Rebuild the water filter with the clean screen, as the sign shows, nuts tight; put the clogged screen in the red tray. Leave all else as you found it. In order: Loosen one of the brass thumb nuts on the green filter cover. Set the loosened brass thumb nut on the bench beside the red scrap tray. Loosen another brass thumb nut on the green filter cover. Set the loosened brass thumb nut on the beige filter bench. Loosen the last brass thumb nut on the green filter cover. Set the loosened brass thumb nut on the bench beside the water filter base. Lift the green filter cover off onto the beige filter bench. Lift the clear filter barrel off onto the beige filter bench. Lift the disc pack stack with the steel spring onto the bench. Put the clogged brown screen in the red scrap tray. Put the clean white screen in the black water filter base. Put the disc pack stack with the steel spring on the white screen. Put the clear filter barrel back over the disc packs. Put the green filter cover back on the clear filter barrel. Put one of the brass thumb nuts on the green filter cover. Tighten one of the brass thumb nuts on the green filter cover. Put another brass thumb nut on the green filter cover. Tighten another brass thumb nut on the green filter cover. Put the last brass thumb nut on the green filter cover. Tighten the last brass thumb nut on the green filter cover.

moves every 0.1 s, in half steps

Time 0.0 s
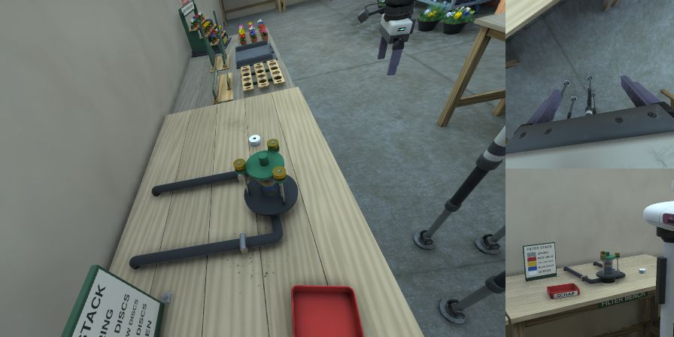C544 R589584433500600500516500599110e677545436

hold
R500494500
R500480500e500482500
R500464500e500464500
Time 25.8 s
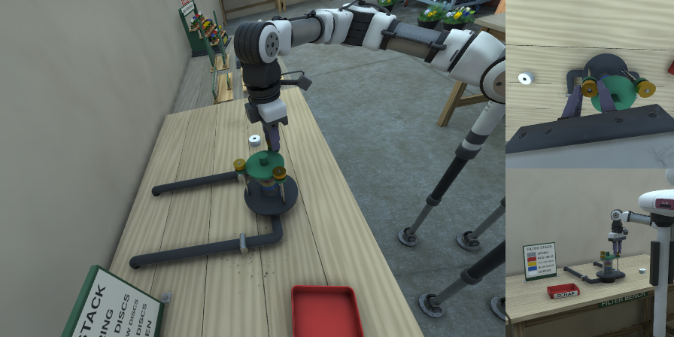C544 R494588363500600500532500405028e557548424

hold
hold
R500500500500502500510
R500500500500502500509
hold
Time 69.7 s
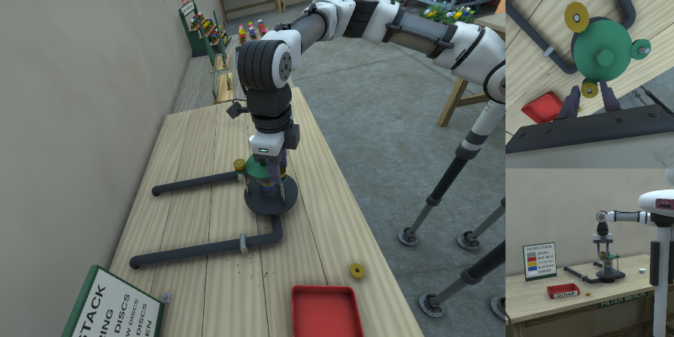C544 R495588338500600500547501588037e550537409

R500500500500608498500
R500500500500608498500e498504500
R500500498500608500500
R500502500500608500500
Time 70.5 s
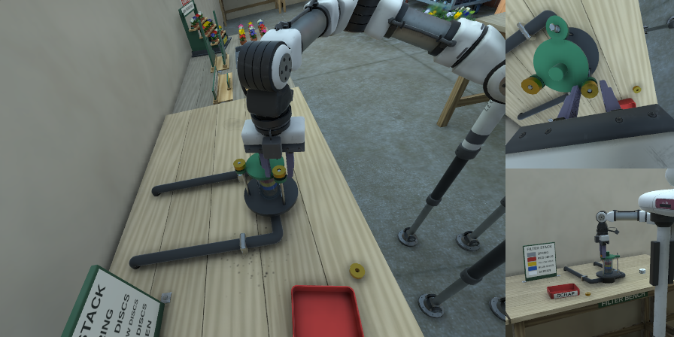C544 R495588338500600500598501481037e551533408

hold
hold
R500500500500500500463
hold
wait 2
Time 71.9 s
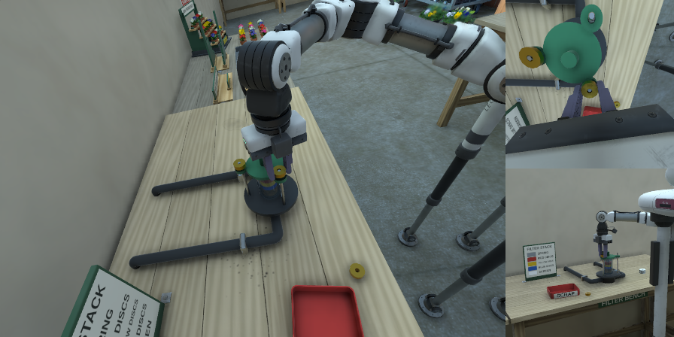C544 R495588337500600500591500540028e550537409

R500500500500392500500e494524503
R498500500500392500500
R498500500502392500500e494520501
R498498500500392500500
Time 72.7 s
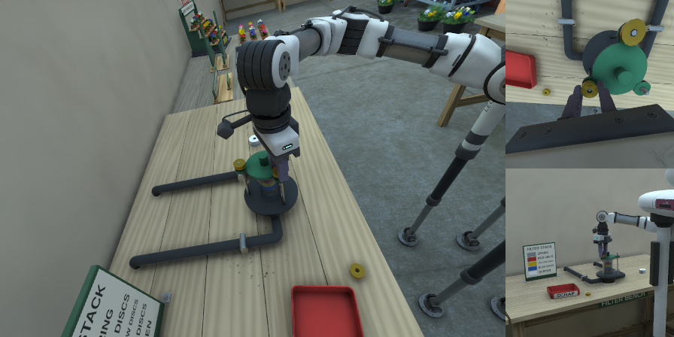C544 R495588338500600500456500590028e547547409

R498498500500392502500e496512500
R498498500500392500500e504484500
R498498500502392502500e504480498
R498498500500392502500
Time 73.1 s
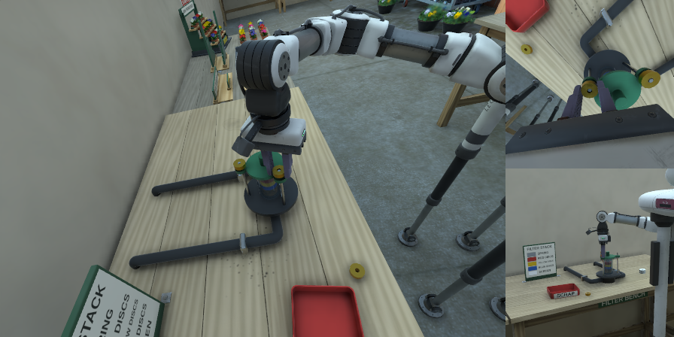C544 R495588338500600500405500530028e547547409

R498498500500392500500e496516500
R500498498500392502500e502490500
R500498498500392502500e504484500
R500498498502390502500e500496498
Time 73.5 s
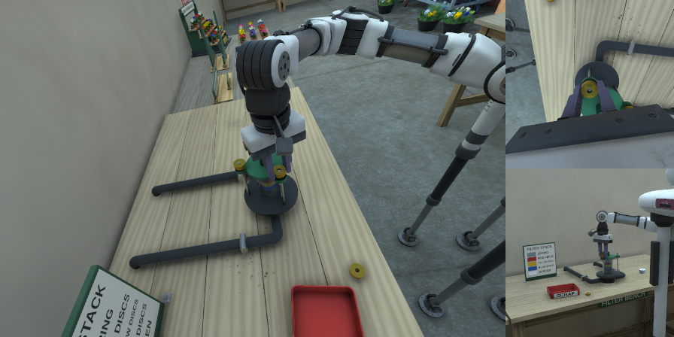C544 R495588338501600500412500453028e547547409

R500498500502390502500
R500498500500392500500e500500500
R500500500500392500500e504484500
R500500500500392500500e502492500
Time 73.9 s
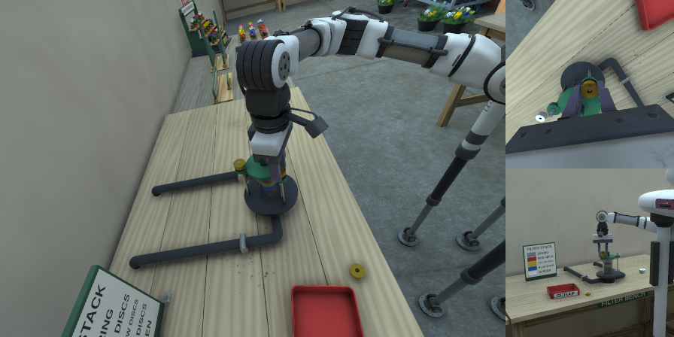C544 R495588338500600500474500403028e547547409

R500500500500404500500
R500500500500426500500
R500500500500452500500e498502498
hold
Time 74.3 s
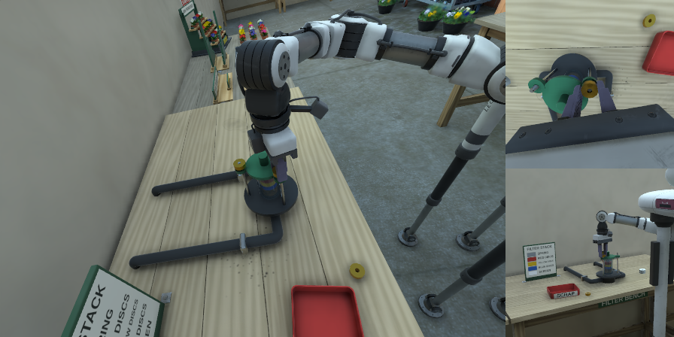C544 R495588338500600500529500404028e547548409

hold
R500500500500500500500
hold
R500500500500500500510
R500500500500500500509
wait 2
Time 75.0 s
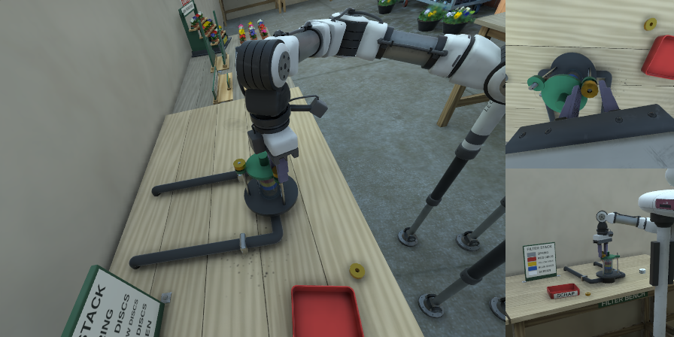C544 R495588338500600500531500405037e547548409

hold
hold
R500500500500512500500
R500500500500532500500
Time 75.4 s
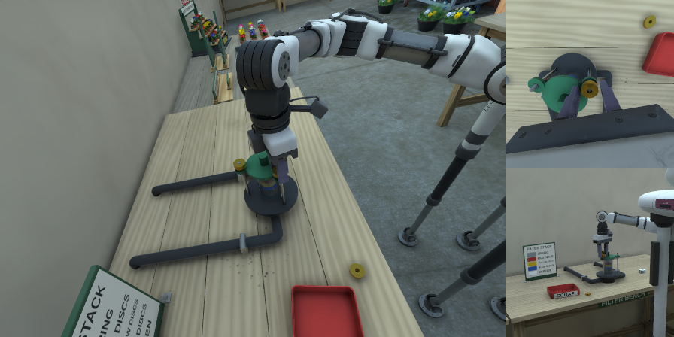C544 R495588338500600500525500403037e547548409

R500500500500560500500
R500500500500588500500e504486500
R500500500500602500500
R502498500500606500500e506478501
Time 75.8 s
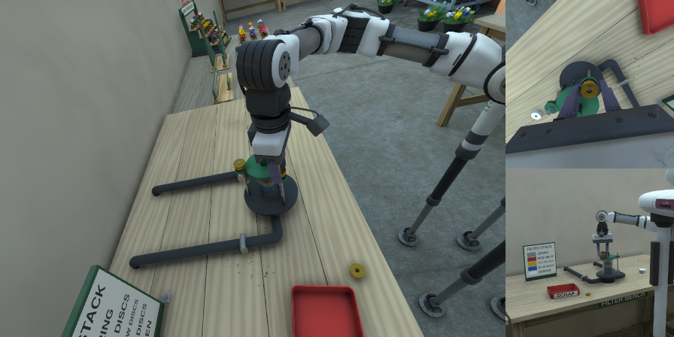C544 R495588338500600500461500408037e547546409

R500500500500608500500
R500500500500608500500e508478501
R500500500498608500500
R500500500498608500500e508476499
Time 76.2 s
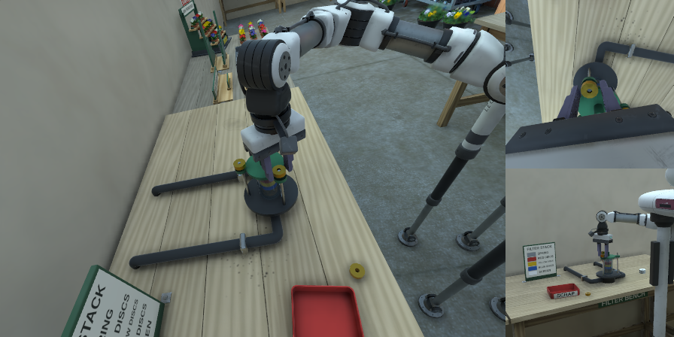C544 R495588338500600500406500465037e549541409

R500500500500608500500
R500500500500608500500e508474497
R500500498498608500500
R500500500498608500500e500500500
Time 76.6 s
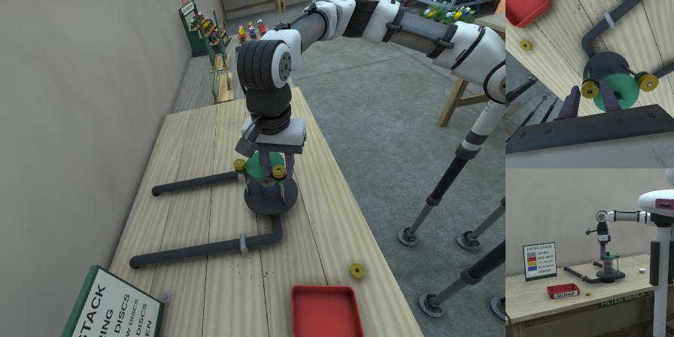C544 R495588337500600500410500543037e550536409

R500500500500608498500
R500500500500608498500
R500500500500608500500e500502502
R500500500500608500500
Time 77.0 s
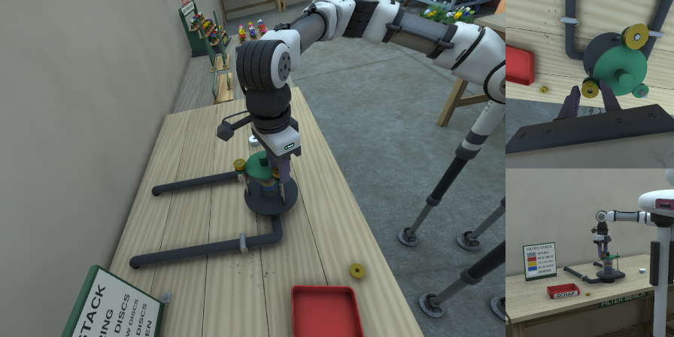C544 R495588337500600500468500595037e550536408

R500500500498608500500
R500500500498608500500e502500502
R500500500500608500500
R500500500500608500500e500502500
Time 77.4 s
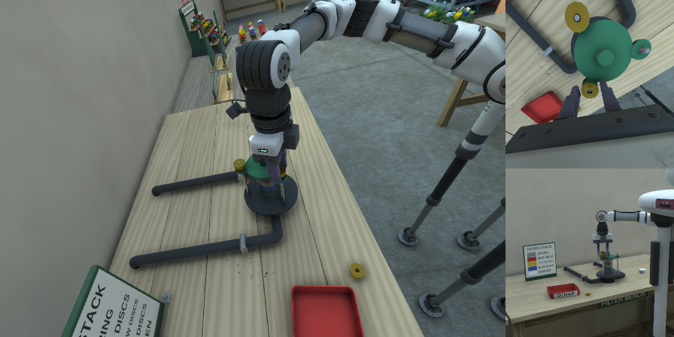C544 R495588338500600500547500588037e551536409

R500498500500608500500e498508502
R500500502500608500500
R500500500500608500500e502496500
R500500500500608500500e500504502
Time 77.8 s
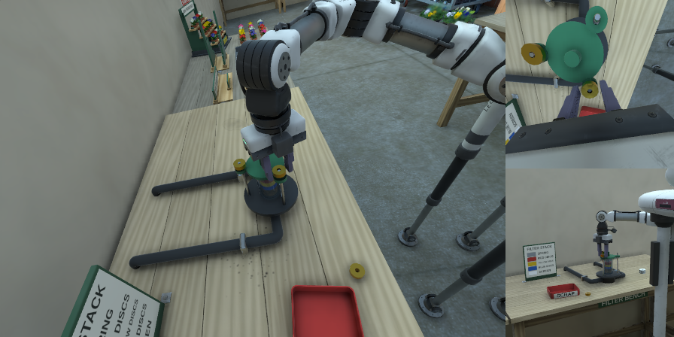C544 R495588338500600500596500528037e550536409

R500500500498596500500
R500502500500574500500
R500500500500548500463
hold
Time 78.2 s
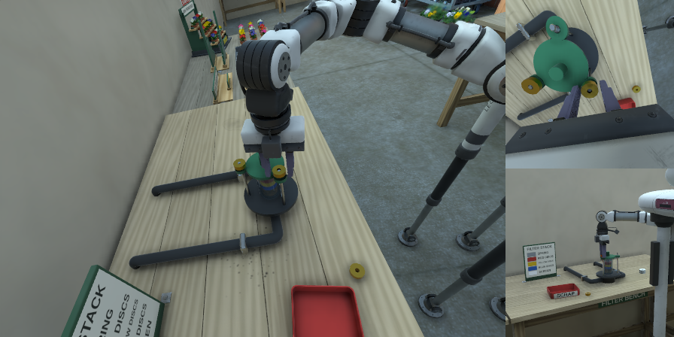C544 R495588338500600500598500480037e551536408

hold
R500500500500500500500
hold
hold
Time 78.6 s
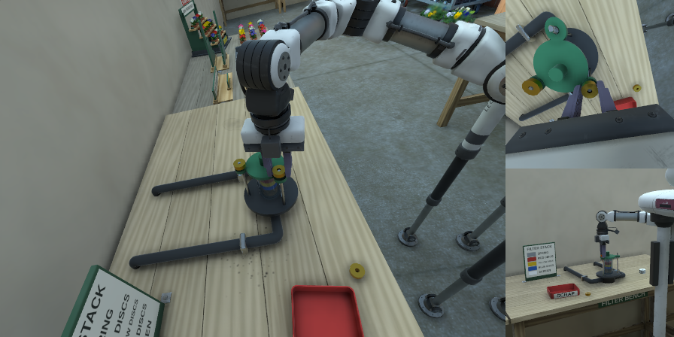C544 R495588338500600500598500480028e551535409

R500500500500488500500
R500500500500466500500
R500500500500440500500e496510502
R500500500500416500500
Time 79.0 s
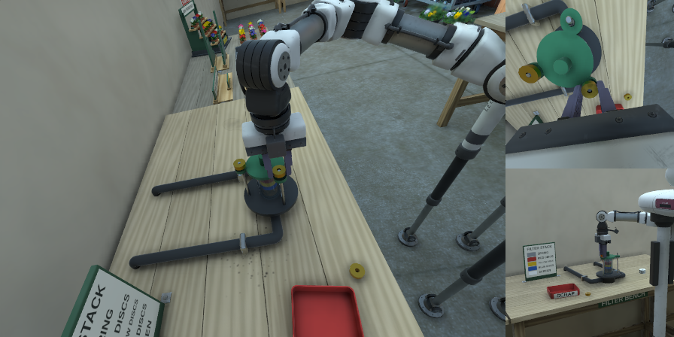C544 R495588338500600500599500512028e550537409

R500500500500400502500
R500500500500394502500e492524501
R500500500502394502500
R500500500500394502500e494516499
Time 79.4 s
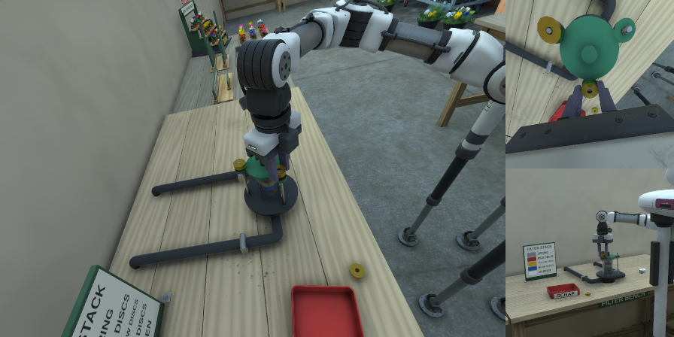C544 R495588338500600500562500578028e549542409

R500500500500394500500
R500500500500394500500e494518499
R500500500500394500500
R500500500502392500500e496514500
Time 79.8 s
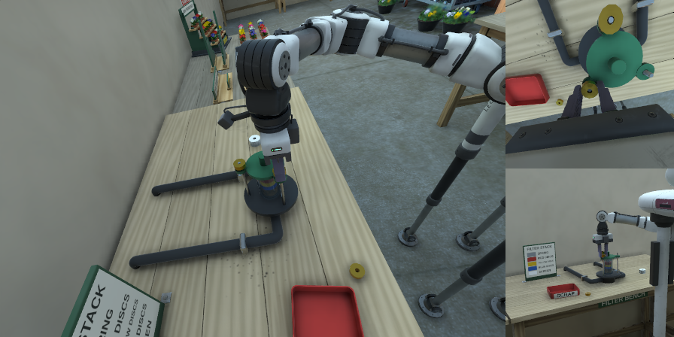C544 R495588338500600500488500599028e547546409

R498498500500392500500
R500500500500394502500e500504502
R500500500500394502500e504484500
R500500500502394500500
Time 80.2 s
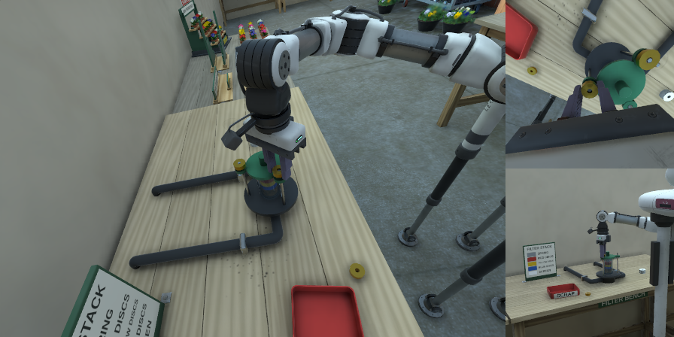C544 R495588338500600500421501561028e547547409

R500498500502394500500e496510498
R500498500500394502500e498508500
R500500500500394502500e504484500
R500500500502394502500e504486500
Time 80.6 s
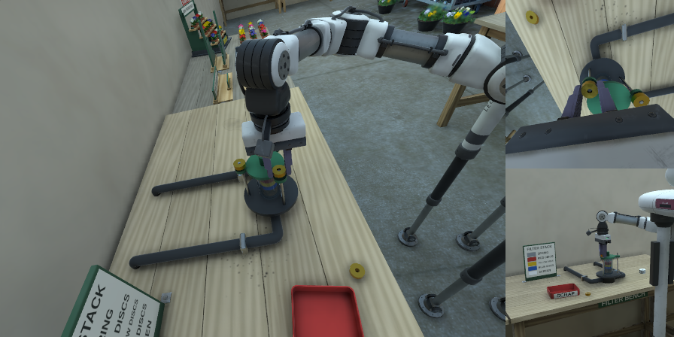C544 R495588338501600500401500486028e547547409

R500500500502394502500
R500500500500394500500e496514500
R500500500500394500500e502490500
R500500500500392502500e504484500
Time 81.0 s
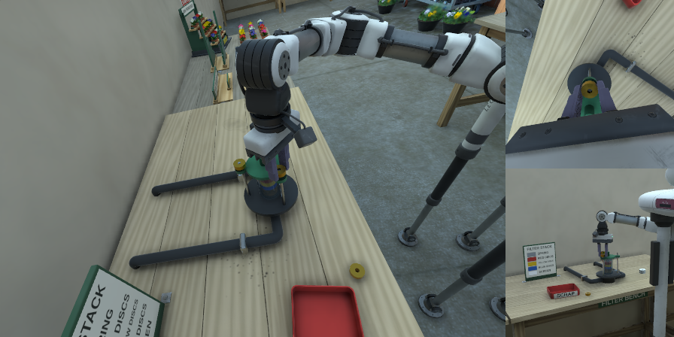C544 R495588338500600500440500420028e547547409

R500498500500392500500
R500498500502394500500e496512498
R500498500502406500500
R500498500500426500500e504486500
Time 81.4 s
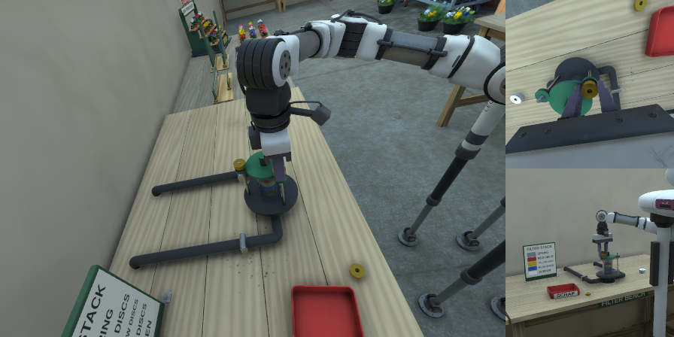C544 R495587338500600500509500400028e546548409

R500498500500454500500e508474503
R500496500500480500500
hold
hold
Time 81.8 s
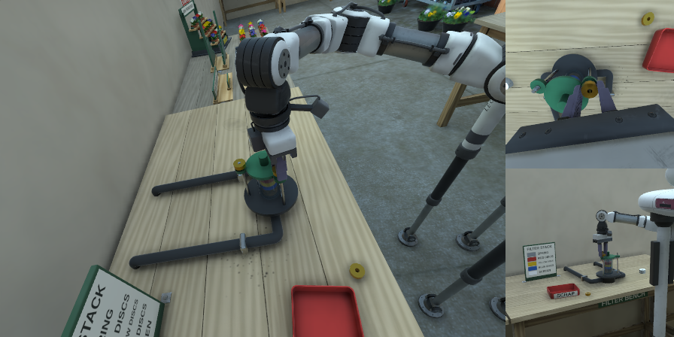C544 R495587338500600500524500403028e547545409

hold
R500482500500504502500
R504466500500510500500
R520470500500534500500e511474505
